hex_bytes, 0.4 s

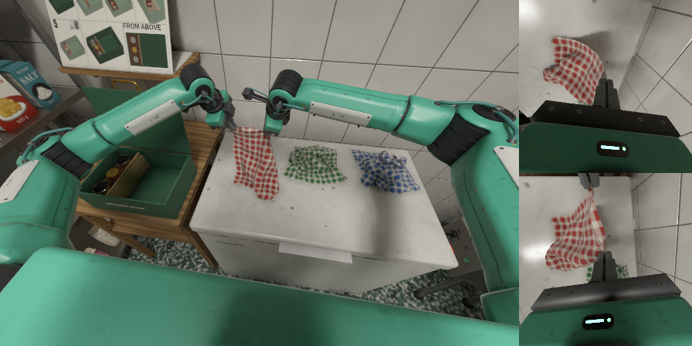R 25 434 530, -19 90 39, 13 -37 92, 2. L -94 432 545, 30 90 31, 15 -37 92, 2. Base. Head 9 52. Camera 654, 0 79 62, 100 0 0

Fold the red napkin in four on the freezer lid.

7548F199581C7F17FFF818248F69B58127FC7FBF82800800800800800
